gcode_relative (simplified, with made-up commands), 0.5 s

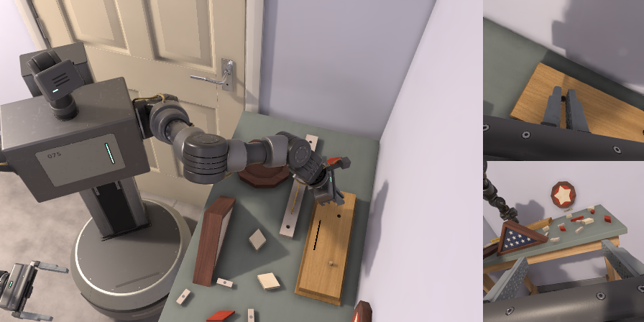R 470 -139 103, 46 88 -7, 88 -47 -11, 110. L 456 677 92, 22 54 -81, 92 -38 0, 9. Base. Camera 1008 168 1232, -55 20 -81, 34 94 0

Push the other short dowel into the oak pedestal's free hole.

T2 G91 G1 X17.8 Y-1.8 Z-15.3 A0.0 B0.2 C0.1 S0.0
